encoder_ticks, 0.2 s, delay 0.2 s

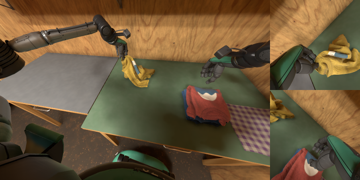R joints 85 62 -72 114 65 -70 41, 531 -194 990, 0 1 -100, 98 22 0, 29, tips 15 25 124, 21 69 125, 4 69 125, -12 70 122, -28 71 110. L joints 107 57 -98 93 74 -58 36, 611 260 988, -1 0 -100, -100 9 1, 0, tips 16 -47 123, 21 -63 125, 3 -54 127, -13 -52 122, -28 -54 109. Torso joints 243. Base. Head 17 43. Camera 133 25 1291, 61 22 -76, 29 -96 -4
3018,2755,1226,3346,2784,1256,2511,29,15,25,124,21,69,125,4,69,125,-12,70,122,-28,71,110,3260,2701,929,3109,2895,1385,2460,0,16,-47,123,21,-63,125,3,-54,127,-13,-52,122,-28,-54,109,243,0,0,2048,2243,2536

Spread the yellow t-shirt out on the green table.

3017,2754,1225,3346,2784,1256,2511,29,15,24,124,21,70,126,4,69,125,-13,69,122,-28,71,110,3244,2590,940,3030,2896,1388,2467,0,19,-74,108,20,-48,120,5,-41,121,-13,-52,122,-28,-54,109,244,-17,24,2074,2243,2536
